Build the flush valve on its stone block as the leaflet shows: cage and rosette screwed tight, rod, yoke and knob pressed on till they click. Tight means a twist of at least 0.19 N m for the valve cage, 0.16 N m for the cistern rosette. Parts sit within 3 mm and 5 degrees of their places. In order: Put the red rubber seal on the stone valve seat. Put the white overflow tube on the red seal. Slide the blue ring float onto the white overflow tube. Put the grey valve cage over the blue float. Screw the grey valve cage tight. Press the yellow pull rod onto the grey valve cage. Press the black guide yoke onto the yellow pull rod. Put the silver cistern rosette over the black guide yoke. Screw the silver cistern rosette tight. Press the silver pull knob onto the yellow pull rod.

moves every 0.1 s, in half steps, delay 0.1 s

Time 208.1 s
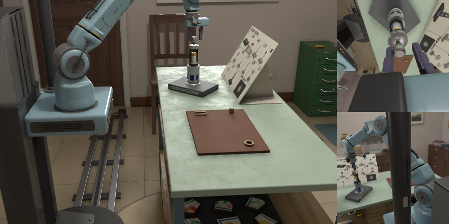C523 R527593682500600500596500529038e472519626

R495440496
R485436487
R468440475
R451452462
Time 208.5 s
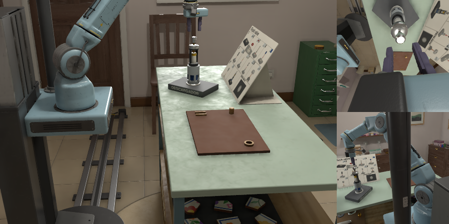C523 R524580680500600500596500529038e467513622

R439460454
R442470457
R456478465
R470486476
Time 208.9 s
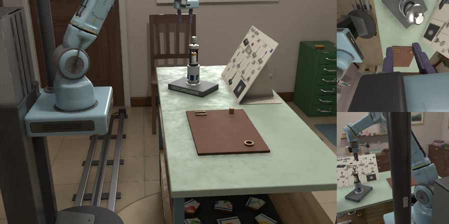C523 R512573671500600500596500529038e456503614

R482490484
R492496493
R498500499
R500500500
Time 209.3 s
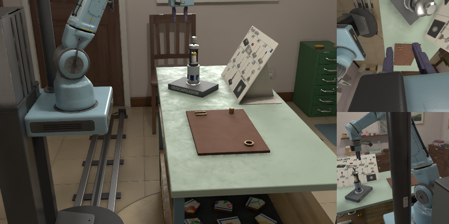C523 R509571668500600500596500529038e453502612

hold
hold
hold
hold
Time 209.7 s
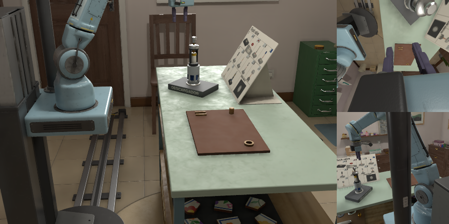C523 R509571668500600500596500529038e453502612

hold
hold
hold
hold
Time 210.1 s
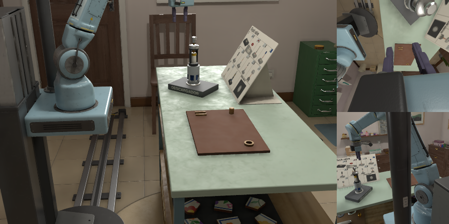C523 R509571668500600500596500529038e453502612

done
